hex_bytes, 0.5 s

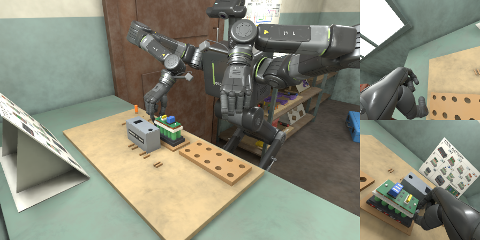R -95 380 809, -4 100 -4, -74 -6 -68, 6, tips 15 31 124, 15 62 126, 7 44 70, -10 41 60, -22 40 55. L 125 258 555, 0 100 1, 29 0 96, 21, tips 16 -22 106, 17 -72 107, 6 -44 74, -10 -40 66, -21 -39 60. Base. Camera 468, 0 43 90, 100 1 0

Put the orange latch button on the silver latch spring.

5F37AA65981A7E29AAE027FF7CC80080283E7F480180480F8017F482D8087F681A7FB8017FF800800800C8B800800800800800800800800800800800800800800800800800800
